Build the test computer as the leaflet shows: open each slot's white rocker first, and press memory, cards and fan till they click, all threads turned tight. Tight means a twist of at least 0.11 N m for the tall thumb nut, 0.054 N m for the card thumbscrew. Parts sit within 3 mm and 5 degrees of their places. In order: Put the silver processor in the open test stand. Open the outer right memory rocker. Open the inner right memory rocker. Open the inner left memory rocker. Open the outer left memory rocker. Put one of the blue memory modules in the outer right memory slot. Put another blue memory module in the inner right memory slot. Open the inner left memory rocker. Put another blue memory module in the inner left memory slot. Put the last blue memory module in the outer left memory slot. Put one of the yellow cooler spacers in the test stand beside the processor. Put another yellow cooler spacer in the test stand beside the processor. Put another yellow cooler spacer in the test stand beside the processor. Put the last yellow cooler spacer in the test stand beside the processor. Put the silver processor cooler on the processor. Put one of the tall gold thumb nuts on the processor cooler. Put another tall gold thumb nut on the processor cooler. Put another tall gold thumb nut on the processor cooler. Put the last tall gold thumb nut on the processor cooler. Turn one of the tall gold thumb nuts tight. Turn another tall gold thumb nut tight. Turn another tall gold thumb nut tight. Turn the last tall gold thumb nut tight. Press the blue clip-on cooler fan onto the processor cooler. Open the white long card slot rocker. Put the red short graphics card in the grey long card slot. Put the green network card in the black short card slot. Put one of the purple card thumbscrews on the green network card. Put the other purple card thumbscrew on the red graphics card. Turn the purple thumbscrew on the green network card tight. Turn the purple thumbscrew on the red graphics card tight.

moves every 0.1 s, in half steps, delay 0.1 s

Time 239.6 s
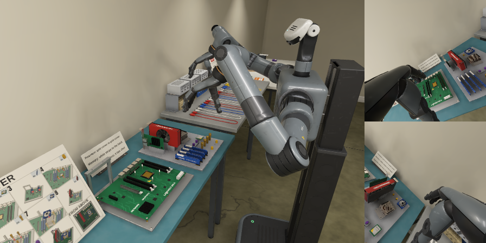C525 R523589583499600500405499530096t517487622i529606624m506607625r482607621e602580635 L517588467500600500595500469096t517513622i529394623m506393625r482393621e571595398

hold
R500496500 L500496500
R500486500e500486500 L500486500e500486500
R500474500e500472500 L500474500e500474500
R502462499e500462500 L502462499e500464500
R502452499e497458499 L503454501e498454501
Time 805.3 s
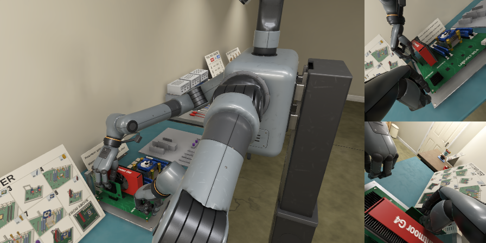C525 R432648436500600506457505410005t517537623i525559624m506558624r486543556e515591505 L473657410500600500585499447004t516464623i524443625m506442625r487459567e501572314

hold
R501508502
R501518502
R501522502
R502528504
hold
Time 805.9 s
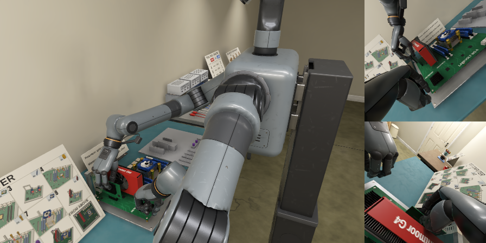C525 R432649436499600506457505410005t517537623i525559624m506558624r486543556e515591504 L473657410500600500585500447004t516464623i524443625m506442625r487459567e501572314

hold
hold
R504526507
R504526509
R506526513
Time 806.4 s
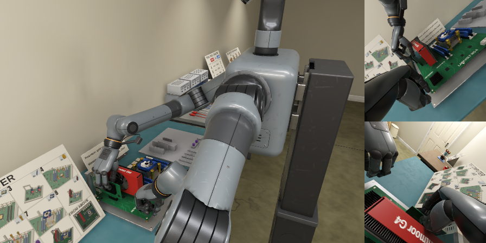C525 R432649436499600506457505410005t517537623i525559624m506558624r486543556e515592504 L473657410500600500585500447004t516464623i524443625m506442625r487459567e501572314

R507526514
hold
hold
R505526511
R504526509
R501526506
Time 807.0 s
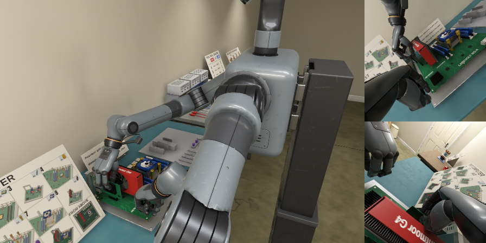C525 R432649436499600505457504410005t517537622i525559624m506559624r486543556e515592505 L473657409500600500585500447004t516464623i524443625m506442625r487459567e501572314

R500526504
R502526504
R502524504
R502508504e498494505
R500494504
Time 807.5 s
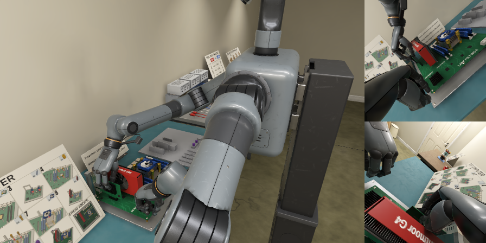C525 R432649436499600506457505410005t516537622i525559624m506559624r486543556e515592504 L473657410500600500585500447004t516464623i524443625m506442625r487459567e501572314

R500492504
hold
hold
hold
hold
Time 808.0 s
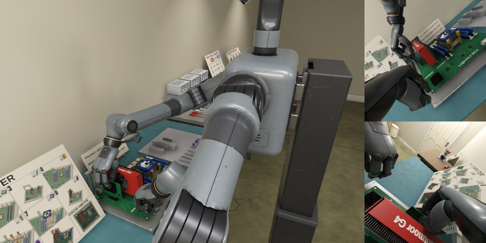C525 R432648436500600506457505410005t517537622i525559624m506559624r486543556e514590505 L473657410500600500585499447004t516464623i524443625m506442625r487459567e501572314

hold
R503508501
R504516505
R503518505
R504524507
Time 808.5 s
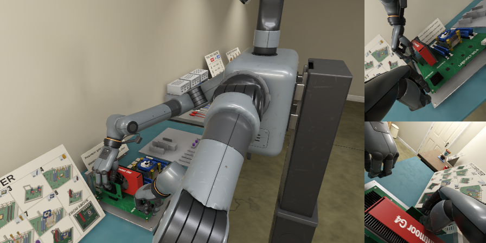C525 R432649436500600506457505410005t517537622i525559624m506559624r486543556e515591505 L473657410500600500585499447004t516464623i524443625m506442625r487459567e501572314

R503526505
hold
hold
hold
hold
hold
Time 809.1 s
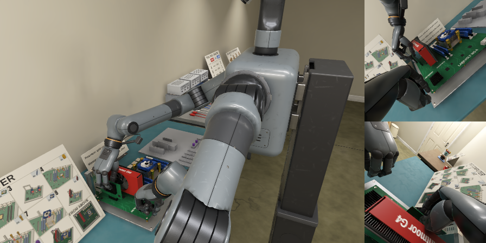C525 R432649436499600506457505410005t516537623i525558624m506558624r486543556e515591505 L473657410500600500585500447004t516464623i524443625m506442625r487459567e501572314

hold
R503526510
hold
R503528512
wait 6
R502518508
R501508506
R502498504
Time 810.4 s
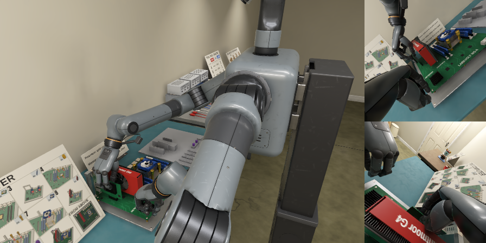C525 R432649436499600506457506410005t516537623i525558624m506558624r486543556e515591505 L473657409500600500585500447004t516464623i524443625m506442625r487459567e501572314

R501490502
R500490500
hold
hold
hold
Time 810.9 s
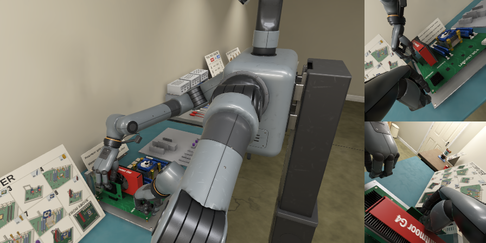C525 R432649437501600506457506410006t517537623i525559624m506558624r486543556e515591505 L473657410501600500585499447004t516464623i524443625m506442625r487459567e501572314

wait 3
Rt502519493i499491497m500490496
Rt500501500i500499500m500499500
Rt500499500i500501500m500501500
R501494502t500499500i500502500m500502500
Rt500499499m500502499
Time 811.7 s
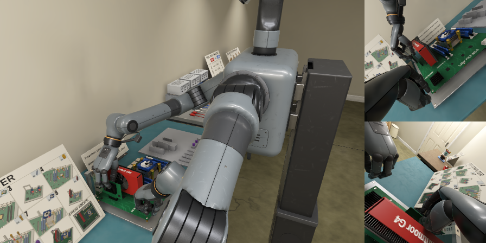C525 R432648436500600506457505410010t516534623i525560625m506560625r486543556e515591505 L473657410500600500585499447004t516464623i524443625m506442625r487459567e501572314

Rt500498499i500502499m500502499
hold
Rt500498500i500501500m500501500
R502492504t500498500
R502474504
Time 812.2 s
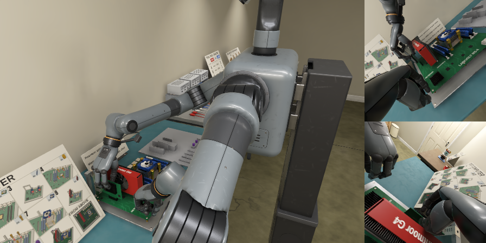C525 R432648436500600507457506410013t516533623i525563624m506562624r486543556e514590505 L473657410501600500585499447004t516464623i524443625m506442625r487459567e501572314

R502458504
R503454501r500499501
R502456499r500499505
R500462500t500500501r500498507
R500474500r500498508
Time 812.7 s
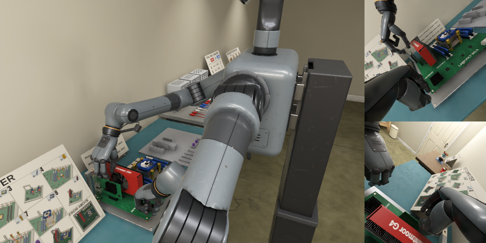C525 R432636437500600506457506410015t516531623i525562624m506562624r487542559e514588508 L473657410500600500585499447004t516464623i524443625m506442625r487459567e501572314

R500488500r500499505
Rr500500504
Rr500500502
hold
Rt500499500i500502501
Rt500490502i501513503m500494496
Rt500474502i502528502m500482477
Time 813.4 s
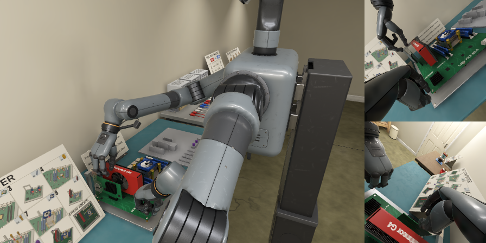C525 R432634437500600506457506410015t516531624i525563625m506562624r487540566e513586508 L473657410500600500585499447004t516464623i524443625m506442625r487459567e501572314

Rt500463499i503536499m500481461
Rt501466496i503530496m500491462
Rm500498477
Rm500499491
Rm500500495
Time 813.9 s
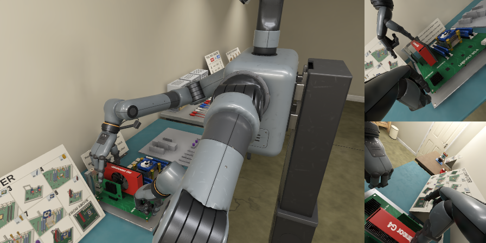C525 R432634437500600506457506410066t517490623i529603625m506544581r487540566e513587508 L473657410500600500585499447004t516464623i524443625m506442625r487459567e501572314

Rt500499500i500502499m500501496
hold
hold
hold
hold
R511492514500496500500t500511502i500497500 Lt500506500i501494500m500495500
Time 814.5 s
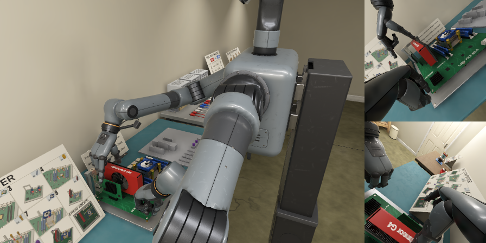C525 R432634437500600506457506410069t517487622i529601625m506544575r487540566e513587508 L473657410500600500585499447004t516464623i524443625m506442625r487459567e501572314

R523486529500492500500t500517502i499492500 Lt500508500i501492500m500493500
R534490543499488498500t500516501i499491499
R542498555499484498500t500511500
R552504570499482498500t500511500i500493499 Li500499500
R562508581499478498500t500513500i499489500 L496498500
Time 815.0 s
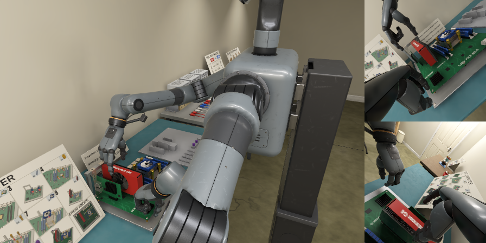C525 R439632445500600506465506407046t517505624i528590625m506544575r487540566e518587517 L473657410500600500585499447019t516471623i525435625m506436625r487459567e501572314

R568512585499476498500t500513500i499487500 L472488502498504501500
R569514587499476498500t500510500i499488500 L445476507498508501500
R568514589499476498500t500507500i499488500 L420464510500512500500
R566514590500478496500t500506500i499488500e561484552 L404458509500514500500
R567514587500478496500t500507500i500495500e561480548 L400456509500514500500
